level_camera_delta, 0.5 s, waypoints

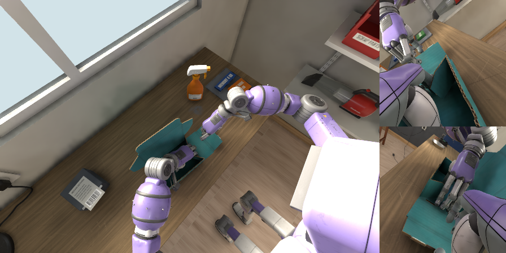R 103 738 280, -7 100 -5, -81 -9 -59, 29, tips 16 16 107, 16 78 107, 6 43 75, -10 40 67. L -7 762 165, 1 100 3, -72 2 -69, 96, tips 15 10 123, 21 -105 124, 4 -106 125, -13 -107 122. Base. Camera 1577, 1 92 40, 100 -1 0

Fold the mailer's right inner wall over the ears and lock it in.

R495488496499500500498t500501499i500500501m500499500r500500500 L500510500497500501500t501497501i501500500m498496500r501500499 B500500500
